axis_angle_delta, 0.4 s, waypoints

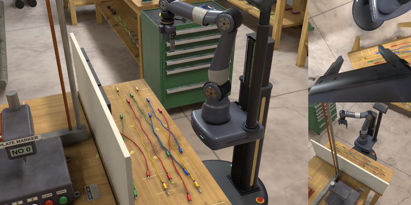R 225 -248 243, 0 0 -100, 0 100 0, 110. Base. Camera 890 1478 1051, -27 -80 -53, -94 33 -3

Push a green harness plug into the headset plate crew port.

position: 0.1 0.0 0.0; gripper: 7.0
base: 0.0 0.0 0.0
